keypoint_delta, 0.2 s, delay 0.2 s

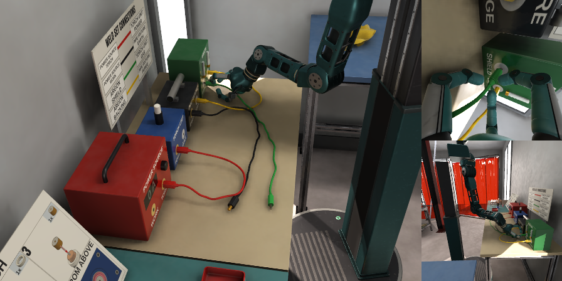R -31 897 1460, -81 38 44, -14 -86 49, 29, tips 0 -24 136, 19 11 136, -20 11 137. Base. Camera 943, -3 62 78, 100 5 0

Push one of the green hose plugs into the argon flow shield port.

R493497503497486508502515492t500508500i493496500m507495500
